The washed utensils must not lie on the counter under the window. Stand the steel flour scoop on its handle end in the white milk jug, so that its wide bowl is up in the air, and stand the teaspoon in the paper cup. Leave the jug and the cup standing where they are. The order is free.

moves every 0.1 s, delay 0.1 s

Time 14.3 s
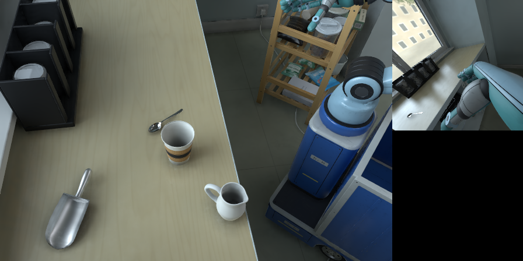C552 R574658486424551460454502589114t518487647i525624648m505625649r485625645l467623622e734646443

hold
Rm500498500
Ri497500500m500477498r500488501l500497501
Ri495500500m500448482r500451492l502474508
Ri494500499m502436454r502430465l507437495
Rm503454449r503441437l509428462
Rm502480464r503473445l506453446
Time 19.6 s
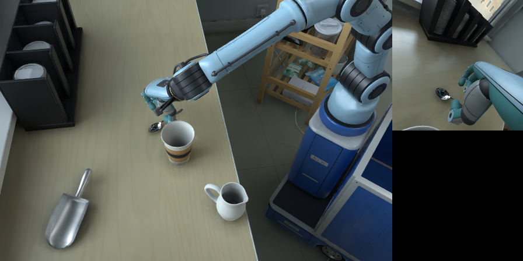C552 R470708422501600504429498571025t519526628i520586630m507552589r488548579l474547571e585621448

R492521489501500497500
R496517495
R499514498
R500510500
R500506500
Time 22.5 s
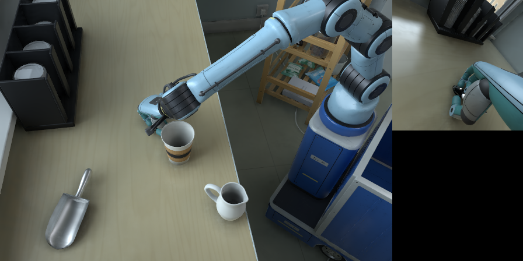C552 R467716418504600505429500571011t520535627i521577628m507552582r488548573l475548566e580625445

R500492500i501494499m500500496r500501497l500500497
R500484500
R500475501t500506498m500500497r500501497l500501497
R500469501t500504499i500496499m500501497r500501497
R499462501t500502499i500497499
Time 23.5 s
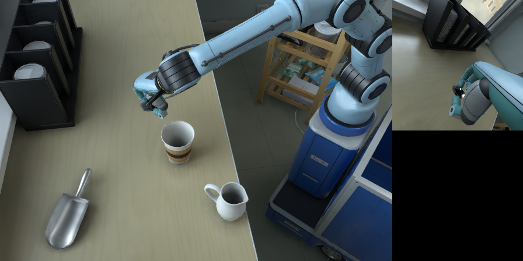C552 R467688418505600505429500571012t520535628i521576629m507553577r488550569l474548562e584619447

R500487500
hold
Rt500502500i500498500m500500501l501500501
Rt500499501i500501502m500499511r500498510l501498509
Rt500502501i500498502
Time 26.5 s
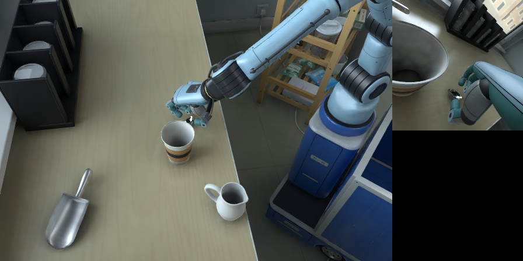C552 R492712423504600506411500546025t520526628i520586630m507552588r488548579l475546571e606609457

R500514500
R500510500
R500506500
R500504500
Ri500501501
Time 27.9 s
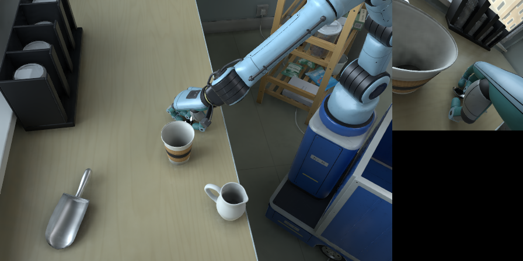C552 R492716423503600506411500546018t520531628i520582629m507552588r488548579l475546571e605610457

Rt500502500i500496501
Rt500503500i500496501
Ri500496501
Rt500503500i500496501
Rt500503500i500496501
Rt500499499i500500501l500500499
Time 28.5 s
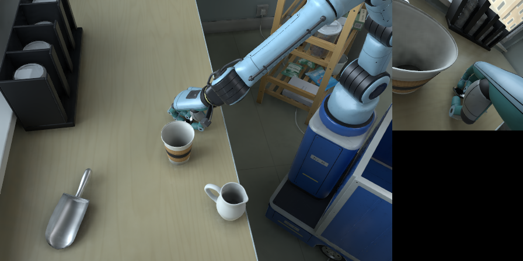C552 R492716423503600506411500546011t520534628i521576629m508552588r488548579l475546571e605610457

Rt500502499i500498500m500500498r500500498l500500498
Rt501505498i501495498m500500496r500500496l501500497
Rt501506498l501501497
Rt501505498i501495499m500500496r500500497l501501497
R501501500t500504499i500496500m500500496r500500497l501501497
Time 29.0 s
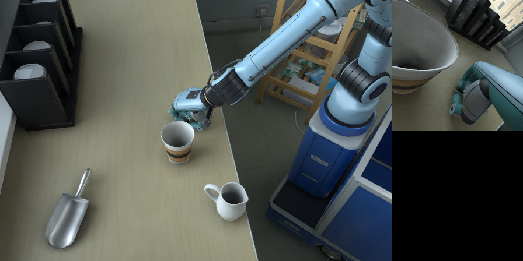C552 R492716423503600506411500546004t521539626i522571627m508552584r488548575l475547568e605610457

R501498500m500500496r500500497l501501497
R501495500t500503500i500496500m500500496r500501497l500501497
R500489500t500504500i501495499m500500496r500501497l500500497
R500481500i501494498r500501497l500500497
R500474500t500505499m500501497r500501497l500501497
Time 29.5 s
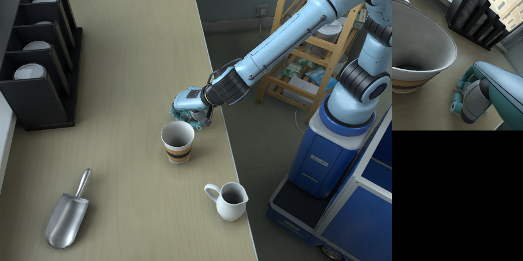C552 R492714423503600506411500546000t521542626i522568628m508552578r488549570l475548563e606610457

R500468500t500505499i501495498r500501497
R499460500m500501498
R500455500t501505498i501495498r499501498l500501499
R500454500i501495498r499502499
R500458500t501505499i501495498
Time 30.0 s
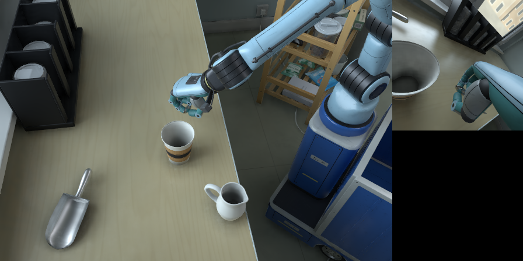C552 R492697423503600506411500546000t521544626i522566628m508553575r488550567l474550560e611606460

R500468500t500505499
R500478500i500495497
R500489500t500505499i501494497
hold
hold
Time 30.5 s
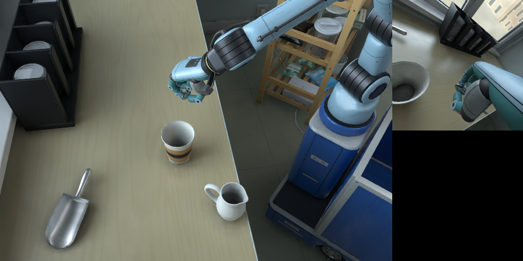C552 R492686423504600506411500546000t521546627i522565629m508554574r488551567l474550560e612605461

Rt501505499i501493496
hold
R500499500
R500496500498499501500
R500492499495499502500
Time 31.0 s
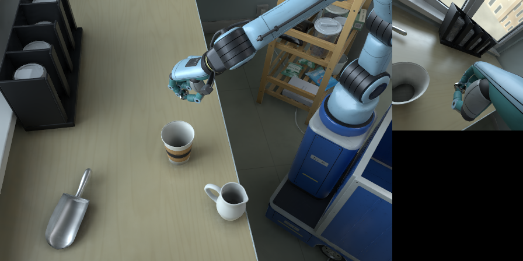C552 R492686423504600506411500546000t521547627i523563629m508553574r488551567l474550560e613605461

R500486497491498503500
R500482496488498504500
R500476495484497506500
R499473493481496507500
R499471492479496507500
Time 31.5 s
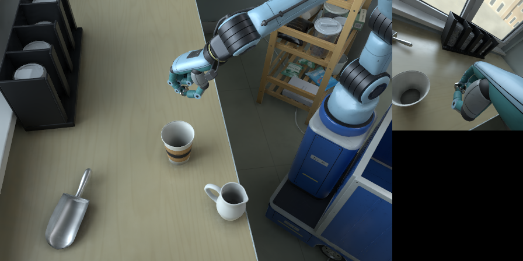C552 R492679421498599489409503542000t521547627i523563629m508553574r488551567l474550560e620602467

R499471491479496507500
R499473490479496507500
R498475489479496507500
R498477488479496507500
R498479488478496508500
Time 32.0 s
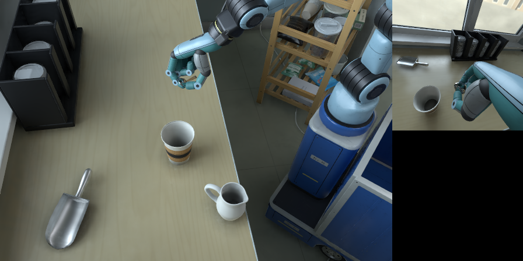C552 R491666414490590457406506534000t521547627i523563629m508553574r488551567l474550560e627600472

R498481487478496508500
R497483487479496507500
R497486487479496507500
R497488487479496507500
R497491488479496507500
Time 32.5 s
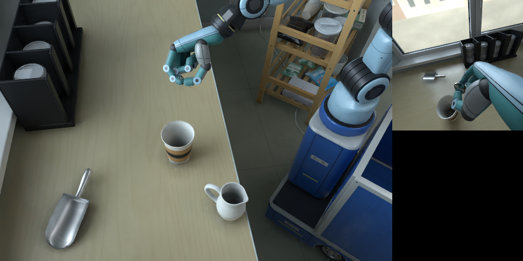C552 R490657407486569430404506526000t521547627i523563629m508553574r488551567l474550560e631601475

R497492488479496507500i501494496
R497496488479496507500
R497498487479496507500e498533501
R497501487479496508500e497537500
R498503488479496508500
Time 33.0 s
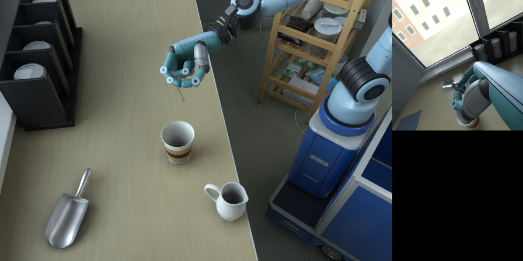C552 R488653400485542411402504518000t521547627i522563629m508553574r488551567l474550560e630611475

R498505490481496507500
R498505492484497505500
R499504494488498504500
R500503496491499503500
R500502498
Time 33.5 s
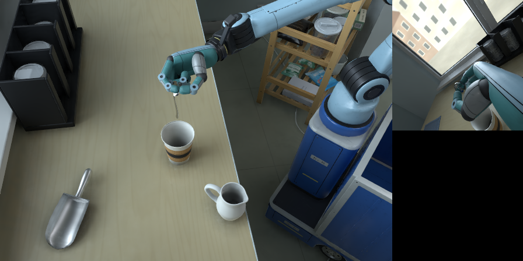C552 R488654396487518402401500513000t521547627i522563629m508553574r488551567l474550560e628623475

hold
hold
hold
R502500501498499501500
R504500502496499503500
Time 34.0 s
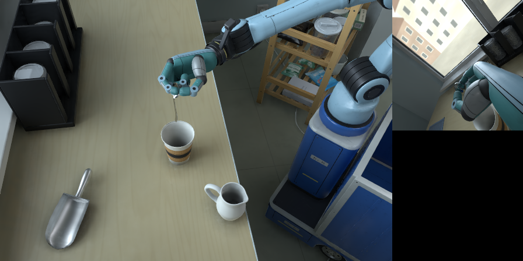C552 R488654396487514402401499513000t521547627i522563629m508553574r488551567l474550560e627624474

R507503505493498505500
R508507506491498506500
R507518506492498505500
R505526504494499504500
R503535502
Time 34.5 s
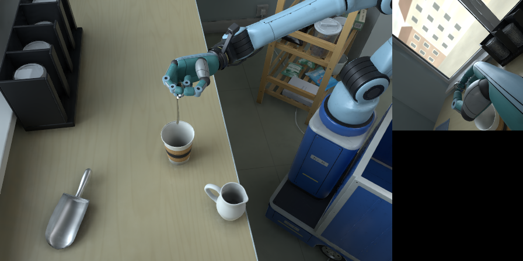C552 R491657398489503401401493511000t521547627i522563629m508553574r488551567l474550560e628630475

R501538501
R500540500
R500540500
R500536500e488509498
R500530500e487503497
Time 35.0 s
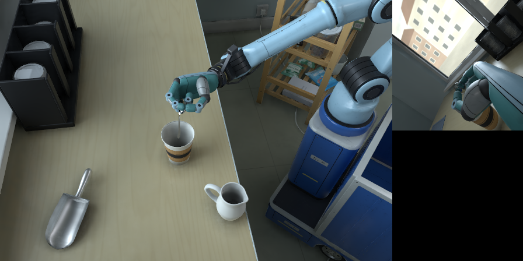C552 R491675398489501401401492511000t521547627i522563629m508553574r488551567l474550560e623637474

R500523500e489500498
R500517500
R500511500
R500508500
hold
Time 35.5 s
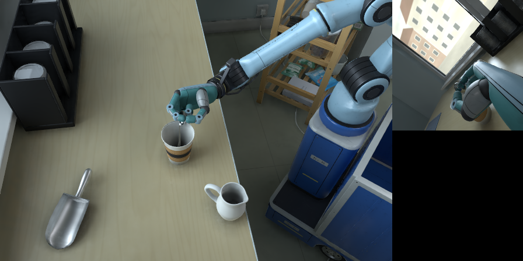C552 R491684398489501401401492511000t521547627i522563629m508553574r488551567l474550560e620637473

hold
hold
Rt501502500i501495497
Rt500501500i500498499
Rt500499500i500501500
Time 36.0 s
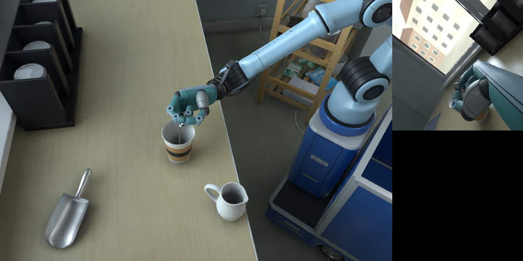C552 R491684398489501401401492511000t521547627i522563629m508553574r488551567l474550560e619637473

hold
Rt500499500i500501500
Rt500499500i500501500
Rt500497500i499503500
Rt500492500i499509499m500499504r500498503l501498502
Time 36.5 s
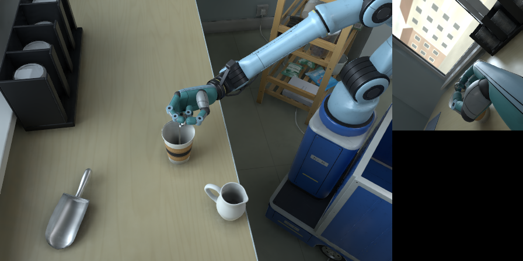C552 R491684398489501401401492511000t521545627i522566629m508553574r488551567l474550560e619637473

Rt500489501i499511500m500499507r500497504l500499504
Rt499488501i498512500m500500508r500498508l501498507
Rt499488501i499511501m500500507r500500505l501498506
Rt499490502i499509501m500500506r500500503l500500504
Rt499495500i499506500m500499505r500500502l500500502
